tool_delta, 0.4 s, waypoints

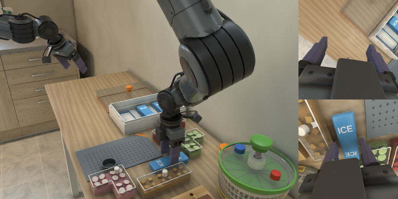R 68 533 656, 0 100 0, -44 0 90, 51. L -315 350 1009, 27 87 42, 84 0 -54, 94. Base. Camera 575, 0 45 90, 100 0 0

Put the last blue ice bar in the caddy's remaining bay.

R500500521500500500500 L500500500 B500500500
